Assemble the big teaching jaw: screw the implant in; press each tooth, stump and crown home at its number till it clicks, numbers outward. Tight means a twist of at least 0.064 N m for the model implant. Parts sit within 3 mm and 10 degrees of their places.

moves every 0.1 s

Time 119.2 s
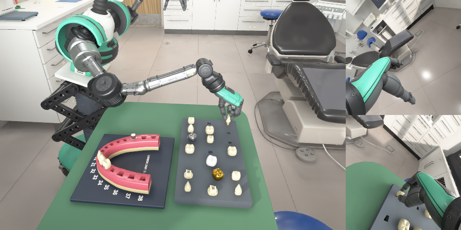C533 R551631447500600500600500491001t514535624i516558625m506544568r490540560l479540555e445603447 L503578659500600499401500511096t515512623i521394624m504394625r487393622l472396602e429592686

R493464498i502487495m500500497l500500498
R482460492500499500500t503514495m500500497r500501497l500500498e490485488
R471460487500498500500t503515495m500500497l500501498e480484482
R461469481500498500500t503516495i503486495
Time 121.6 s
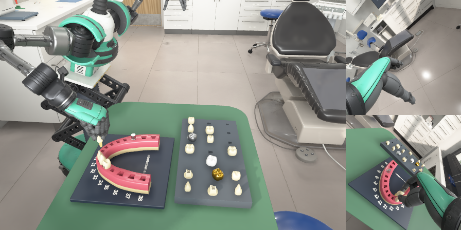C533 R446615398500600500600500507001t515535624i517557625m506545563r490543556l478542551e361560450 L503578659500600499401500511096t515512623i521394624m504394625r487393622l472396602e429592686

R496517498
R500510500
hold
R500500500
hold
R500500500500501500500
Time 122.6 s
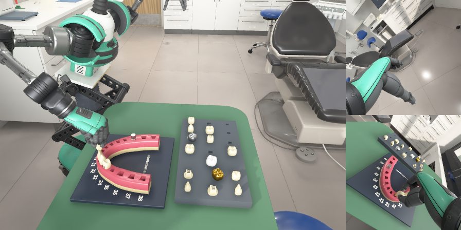C533 R445622396500600500600500501001t515535624i517557625m506545563r490543556l478542551e361561450 L503578659500600499401500511096t515512623i521394624m504394625r487393622l472396602e429592686

R500505500
R500504500
R500502500
R500501500
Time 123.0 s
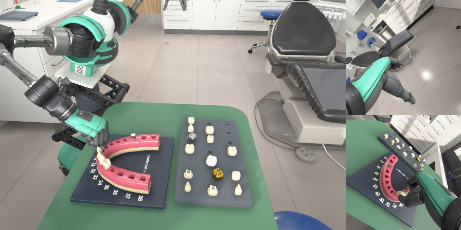C533 R445624396500600500600500501001t515535624i517557625m506545563r490543556l478542551e361561450 L503578659500600499401500511096t515512623i521394624m504394625r487393622l472396602e429592686

hold
hold
R500503501
R500507501
R500510501
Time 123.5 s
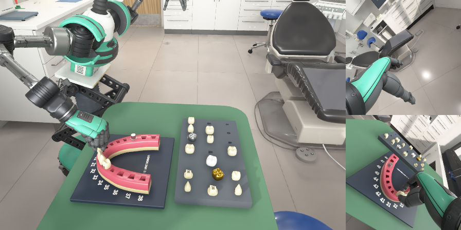C533 R445625397500600500600500501001t515535624i517557625m506545563r490543556l478542551e361562450 L503578659500600499401500511096t515512623i521394624m504394625r487393622l472396602e429592686

R500510501
R500510501t505517494i502485494
R500510500e502499499
R500512500500500500500
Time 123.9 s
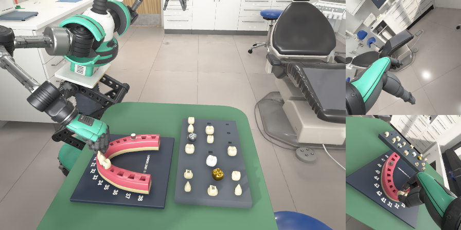C533 R445628397500600500600500500001t516535624i517557625m506545563r490543556l478542551e361562449 L503578659500600499401500511096t515512623i521394624m504394625r487393622l472396602e429592686

R500514500
Rt501518494
hold
R500508500
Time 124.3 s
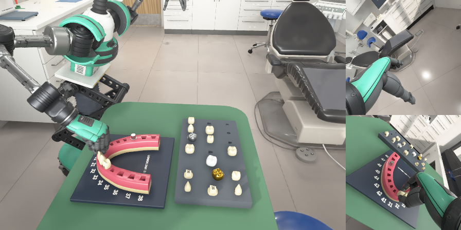C533 R445628397501600499600499500001t515534624i517557625m506545563r490543556l478542551e361562449 L502578659500600499401500511096t515512623i521394624m504394625r487393622l472396602e429592686

R500504500
R500500500
R500497500
R500497500
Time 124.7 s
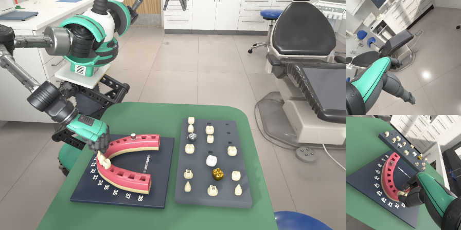C533 R445628397500600500600500500001t515535624i517557625m506545563r490543556l478542551e361561450 L503578659500600499401500511096t515512623i521394624m504394625r487393622l472396602e429592686

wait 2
R501498500t501513496i501488496
Rt500504499i500496499
Rt500499500i500501500
Ri500502500
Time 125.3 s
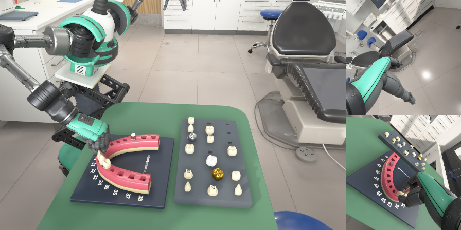C533 R445627397500600500600500500003t515534625i516558625m506545563r490543556l478542551e361561450 L503578659500600499401500511096t515512623i521394624m504394625r487393622l472396602e429592686

Rt500499500i500502500
Rt500498500i500503500
Rt500494500i500506500m500500502r500499502l500499501
Rt500491500i499510500r500497503
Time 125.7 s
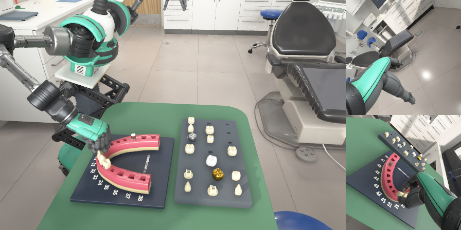C533 R445627397500600500600500500007t515531625i516561625m506545563r490542556l478542551e361561450 L503578659500600499401500511096t515512623i521394624m504394625r487393622l472396602e429592686

Ri499509500m500499507r500499506l500499504
Rm500499504r500499504l501499503
Rm500499506l501499506
Rm500500505r500500502
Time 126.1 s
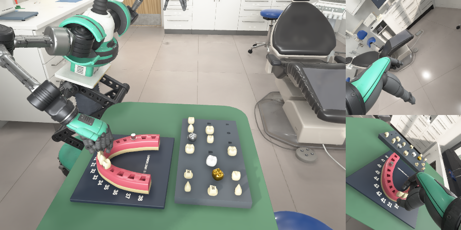C533 R445627397500600500600500500018t514524625i515571625m506543571r490540561l479540557e361561450 L503578659500600499401500511096t515512623i521394624m504394625r487393622l472396602e429592686

R500498500m500500505r500500502l500499504
R500493500m500500502r500500502l500500502
R501486501m500500501r500500502
R508481505500501500500r500500502
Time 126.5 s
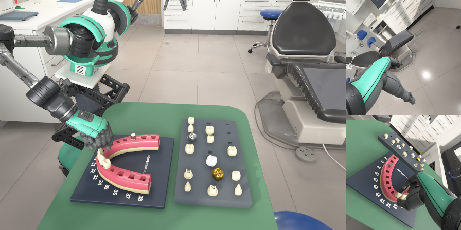C533 R446624397500600500600500500019t514523625i515571625m506543574r490540564l478539559e361561450 L503578659500600499401500511096t515512623i521394624m504394625r487393622l472396602e429592686

R518480511r500500502
R531486518500501500500
R542493523500502500500
R547498527
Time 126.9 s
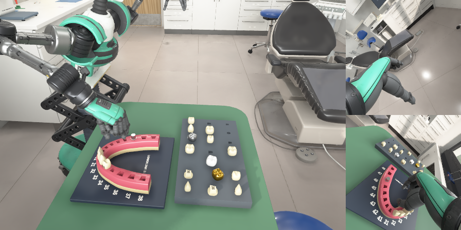C533 R459619405500600500600500498019t514523625i515571625m506543574r490540566l478539559e365557449 L503578659500600499401500511096t515512623i521394624m504394625r487393622l472396602e429592686

R548499528500502500500
R548500528
R548500527499502500500e530492487
R547501527e532494487
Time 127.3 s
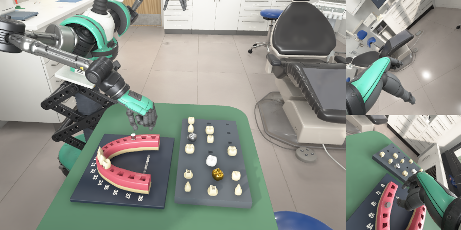C533 R479619416499600500600501496019t514523625i515571625m506543574r490540566l478539559e375554443 L503578659500600499401500511096t515512623i521394624m504394625r487393622l472396602e429592686

R547502527500502500500
R548503527500502499500
R548504527
R547506527499501499500
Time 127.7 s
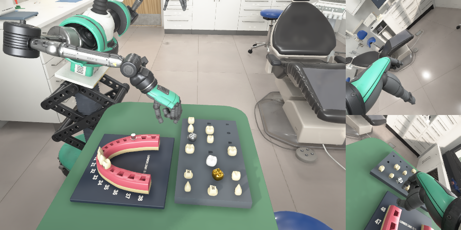C533 R499621427500600500600500494019t514523625i515571625m506543574r490540566l478539559e390556437 L503578659500600499401500511096t515512623i521394624m504394625r487393622l472396602e429592686

R545508526
R540510523499502500500
R533511518
R522511511500502499500
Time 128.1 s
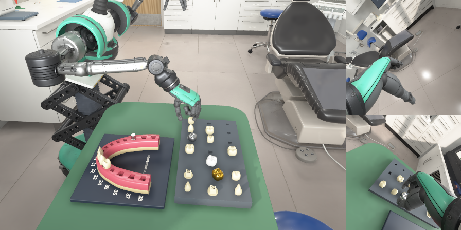C533 R514625436499600500600501492019t514523625i515571625m506543574r490540566l478539559e404576431 L503578659500600499401500511096t515512623i521394624m504394625r487393622l472396602e429592686

R513510507
R505505504
R501502502
hold
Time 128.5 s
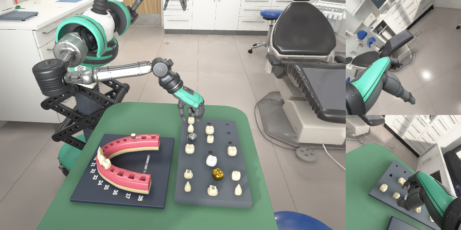C533 R516627437500600500600500491019t514523625i515571625m506543574r490540566l478539559e407584431 L503578659500600499401500511096t515512623i521394624m504394625r487393622l472396602e429592686

hold
R500505499
R500509499
R500514499
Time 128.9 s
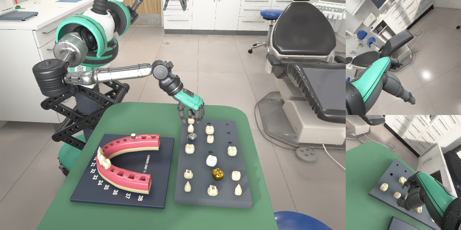C533 R516629437500600500600500491019t514523625i515571625m506543574r490540566l478539559e407584431 L503578659500600499401500511096t515512623i521394624m504394625r487393622l472396602e429592686

R501516499
R500515499
R500511500
hold
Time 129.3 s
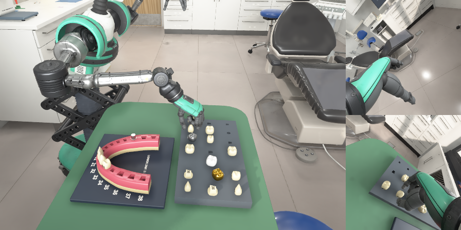C533 R516635437500600500600500491019t514523625i515571625m506543574r490540566l478539559e407585431 L503578659500600499401500511096t515512623i521394624m504394625r487393622l472396602e429592686

hold
hold
Rt501506500i500496500
R500500500
Rt501506500i500496500
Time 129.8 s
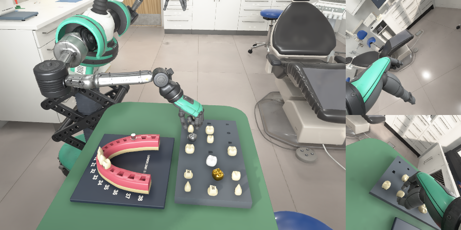C533 R516635437500600500600500491012t515528625i515567625m507543574r490540566l478539559e407585431 L503578659500600499401500511096t515512623i521394624m504394625r487393622l472396602e429592686

Rt500505500i500496500
Rt500505500i500496500
Rt499500500i500496500
Ri500495500
